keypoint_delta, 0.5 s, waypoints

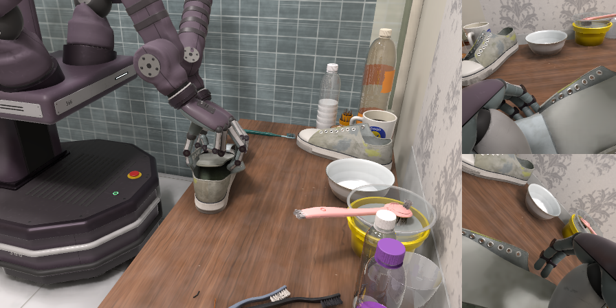R -45 420 779, -2 100 -7, 99 1 -12, 79, tips 15 -6 139, 23 91 140, 7 86 140, -9 32 70, -22 32 62. L -35 487 949, -4 87 -50, -100 0 7, 96, tips 15 13 140, 21 -99 140, 4 -97 141, -13 -93 136, -28 -96 121. Camera 521, 0 46 89, 100 0 0

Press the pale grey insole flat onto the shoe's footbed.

R527478484508500498498499507t500503500i500496501m500500500r500500499l500500500 L500500500515500498486501501t501486502i500508501m501504500r500501500
